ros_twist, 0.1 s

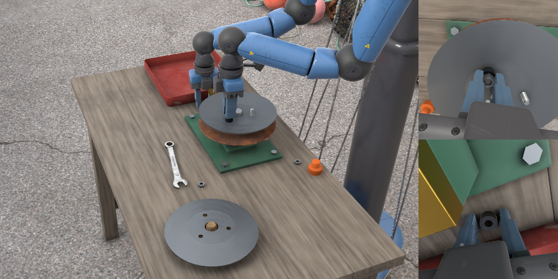R 400 -274 15, -1 0 -100, 98 -18 -1, 33. L 425 -15 143, 0 0 -100, -12 -99 0, 16. Base. Camera 971 1186 994, -30 -75 -58, -93 37 1

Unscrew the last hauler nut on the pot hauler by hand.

right_twist: {linear: {x: 0.000, y: 0.000, z: 0.000}, angular: {x: 0.00, y: 0.00, z: 0.00}}
right_gripper: {position: 0.033}
left_twist: {linear: {x: 0.000, y: 0.000, z: 0.000}, angular: {x: 0.00, y: -0.01, z: 2.18}}
left_gripper: {position: 0.000}
cmd_vel: {linear: {x: 0.000, y: 0.000}, angular: {z: 0.00}}
